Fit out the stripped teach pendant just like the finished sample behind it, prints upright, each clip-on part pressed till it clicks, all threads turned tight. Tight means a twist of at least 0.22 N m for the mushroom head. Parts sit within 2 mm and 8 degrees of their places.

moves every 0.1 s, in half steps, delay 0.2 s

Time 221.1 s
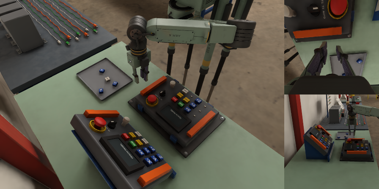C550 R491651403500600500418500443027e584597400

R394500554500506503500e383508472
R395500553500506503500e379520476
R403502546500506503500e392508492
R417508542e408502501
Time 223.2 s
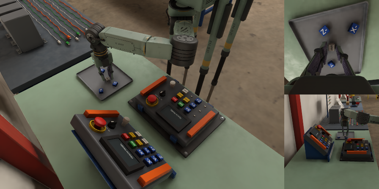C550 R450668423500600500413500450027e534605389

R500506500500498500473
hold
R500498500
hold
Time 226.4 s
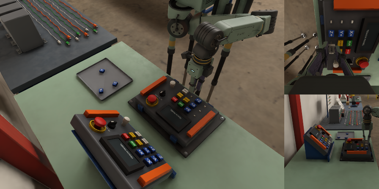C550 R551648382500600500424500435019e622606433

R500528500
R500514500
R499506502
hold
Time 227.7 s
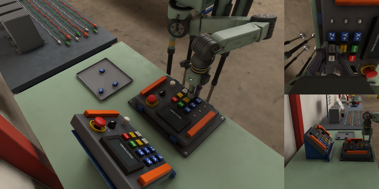C550 R551659382500600500424500435019e624611433

R500518500
hold
hold
hold
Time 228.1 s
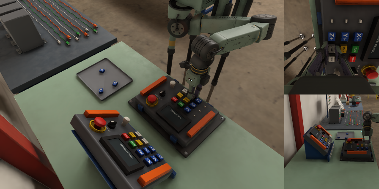C550 R551659382500600500424499435019e624612433

R500508500
R500498500
R500496500
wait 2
R500500500
R500502500500500500510
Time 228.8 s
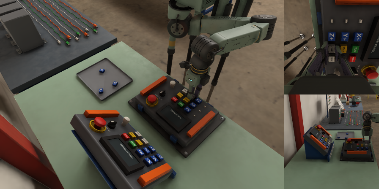C550 R551659382500600500424500435019e624612433

R500502500500500500504
hold
hold
hold
hold
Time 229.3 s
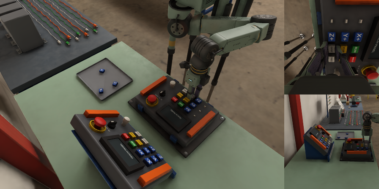C550 R551659382500600500424500435023e624612433

R500482500
R499460502500500500504
R492446504
R480444510500498500500
R454462523500494500500e478458486
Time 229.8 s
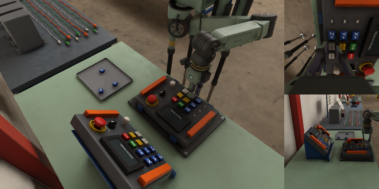C550 R550654383500600500424500435024e624610433

R428484537500490500500e470460474
R406496549500488500500
R394500554500486500500
R389500558500484500500e437466438
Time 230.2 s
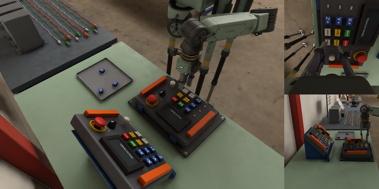C550 R538647389500600500428500431027e619602430

R388500559502484501500e425484427
R386500558500486503500e415494421
R389502558500486503500e403500422
R389500558502484501500e391506422
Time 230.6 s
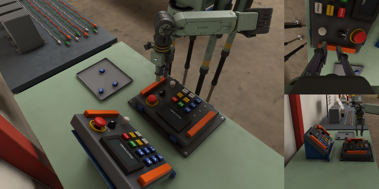C550 R517647400501600500436500424027e605594416

R387500557502484501500e382506431
R389502558500486503500e374510440
R388500559500486503500e370502455
R386500558502484501500e360508465
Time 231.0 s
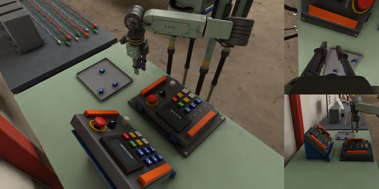C550 R490647414501600500446500416027e581594400

R387500557500484500500e364502480
R389500558499486502500e363510490
R388502559500486503500e366512499
R399516551500486503500e389508509
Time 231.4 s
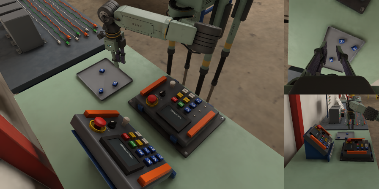C550 R465647426501600500456501410027e551595392

R414532542500488503500
R438548530500492503500
R462560519499496502500
R481558508
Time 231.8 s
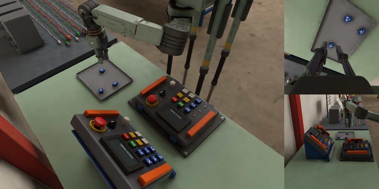C550 R445651437501600501464501407027e525596394

R493548502500498503500
R498530499
R501514498
R501504498
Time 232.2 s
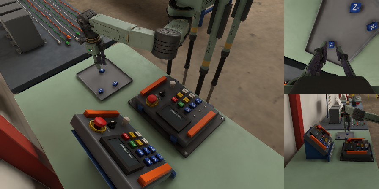C550 R441662439500600500466500406027e519601394

R500502500
hold
hold
R500510500
R500522503
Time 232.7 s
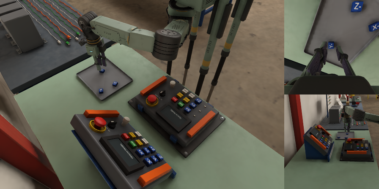C550 R441664439500600500466500406027e519602394

R500524503
R499520502
R499518502
R500516500
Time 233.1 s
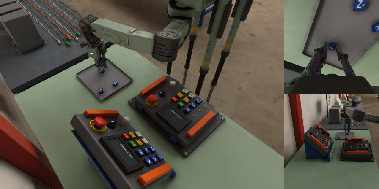C550 R441667439500600500466500406027e519603393

R500510500
R500506500500500500473
R500502500
R500498500
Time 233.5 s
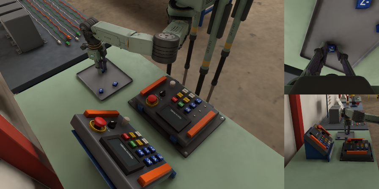C550 R441670439500600500466500406027e519604393

hold
hold
hold
hold
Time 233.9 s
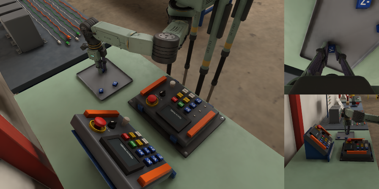C550 R441670439500600500466500406019e518605393

hold
R506482495500496500500
R519458489500490500500
R543434470500472500500
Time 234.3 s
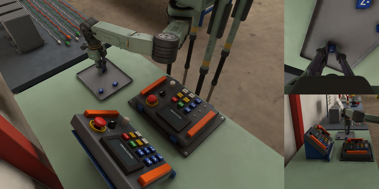C550 R441670439500600500466500406019e519604393

R570420453500454500500e587464492
R591424439501440498500e609490484
R603442430501434498500e621496491
R605468427500430497500e630490502
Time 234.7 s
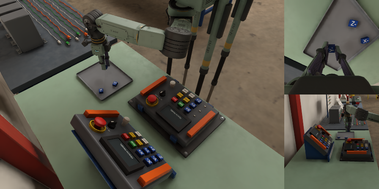C550 R450657433499600500486500401019e531598392

R607488428500430497500
R609498428501430498500
R607502428501430498500
R604502429500430497500
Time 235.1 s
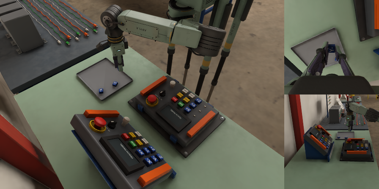C550 R473649418499600500537500407019e559597392

R605500427500430497500
R607500428501430498500
R607502428501430498500
R604502429500432497500
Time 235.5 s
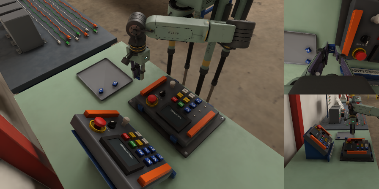C550 R493649404499600500574501433019e586596401

R605500427498430499500
R607500428498430499500
R605500430501430498500e549502551
R607500428501430498500
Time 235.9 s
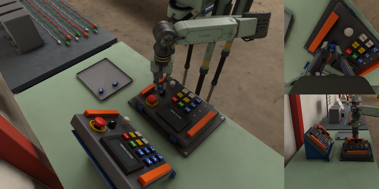C550 R519649387499600500599501487019e605597415

R604502429498432499500
R593500436498438499500
R580500446498448499500
R556500460500462497500
